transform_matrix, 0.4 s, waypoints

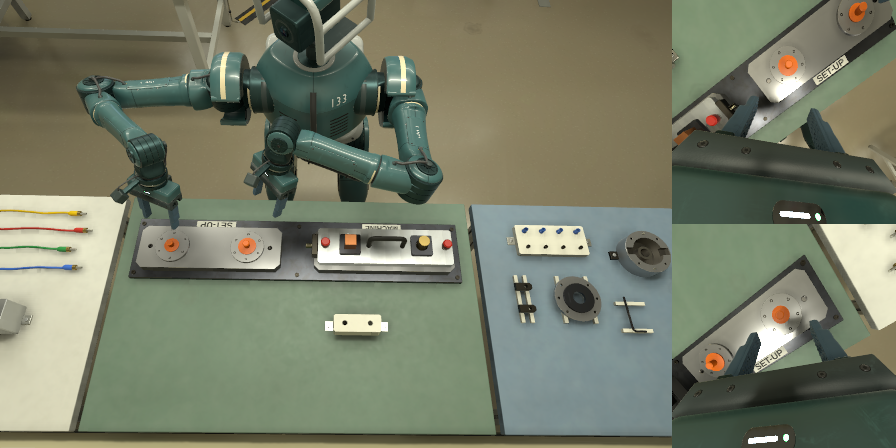R 369 -374 155, 30 -12 -94, -39 -92 0, 69. L 342 -108 201, 23 -25 -94, -75 -66 0, 69. Base. Camera 826 33 1099, -43 3 -90, 0 100 3
right matrix: 0.871 -0.386 0.304 0.369 -0.366 -0.923 -0.123 -0.374 0.328 -0.004 -0.945 0.155; gripper: 0.069
left matrix: 0.617 -0.754 0.225 0.342 -0.710 -0.657 -0.253 -0.108 0.339 -0.004 -0.941 0.201; gripper: 0.069
base: 0.000 0.000 0.000

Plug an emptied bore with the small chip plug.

right matrix: 0.872 -0.387 0.300 0.346 -0.367 -0.922 -0.123 -0.374 0.325 -0.003 -0.946 0.180
